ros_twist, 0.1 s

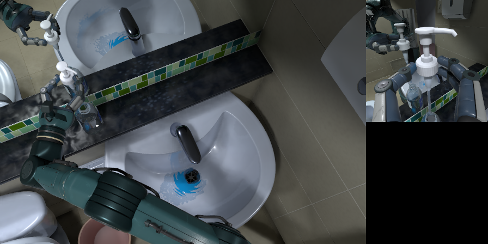R 627 -335 1177, 22 -97 0, -97 -22 0, 30, tips 0 -22 122, 10 22 123, -10 22 123. Camera 263 -39 1947, 8 -36 -93, -94 -34 5

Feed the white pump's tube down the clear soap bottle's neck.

twist: {linear: {x: 0.003, y: 0.000, z: -0.075}, angular: {x: -0.04, y: 0.02, z: 0.00}}
gripper: {position: 0.015}
thumb: {thumb_x: 0.000, thumb_y: 0.000, thumb_z: 0.000}
index: {index_x: 0.000, index_y: 0.000, index_z: 0.000}
middle: {middle_x: 0.000, middle_y: 0.000, middle_z: 0.000}
